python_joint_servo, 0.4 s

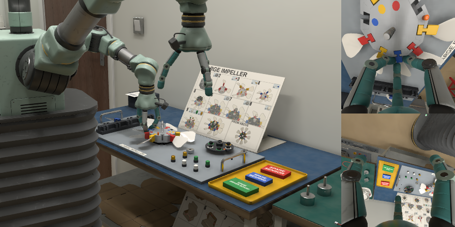R joints -17 132 25 111 -79 93 95, 389 -348 342, 0 0 -100, 0 100 0, 142, tips 0 -82 147, 71 41 147, -71 41 147. L joints 94 34 -113 102 -121 87 -81, 496 193 54, 4 9 -99, -57 -82 -10, 12, tips 0 20 146, 12 -7 145, -5 -6 146. Torso joints 356. Base. Camera -177 -1342 584, 43 86 -27, 89 -45 0
right.servo_j([-0.290, 2.312, 0.432, 1.941, -1.379, 1.631, 1.655])
right.gripper.move(0.142)
right.move_thumb(0.000, -0.082, 0.147)
right.move_index(0.071, 0.041, 0.147)
right.move_middle(-0.071, 0.041, 0.147)
left.servo_j([1.641, 0.599, -1.971, 1.788, -2.110, 1.519, -1.416])
left.gripper.move(0.012)
left.move_thumb(0.000, 0.020, 0.146)
left.move_index(0.012, -0.007, 0.145)
left.move_middle(-0.005, -0.006, 0.146)
torso.move(0.356)
base.move(0.000, 0.000, 0.000)

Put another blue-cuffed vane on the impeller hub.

right.servo_j([-0.288, 2.312, 0.432, 1.943, -1.379, 1.632, 1.656])
left.servo_j([1.733, 0.695, -1.978, 1.858, -2.061, 1.551, -1.536])
left.gripper.move(0.028)
left.move_thumb(0.000, 0.022, 0.147)
left.move_index(0.020, -0.011, 0.146)
left.move_middle(-0.018, -0.012, 0.147)
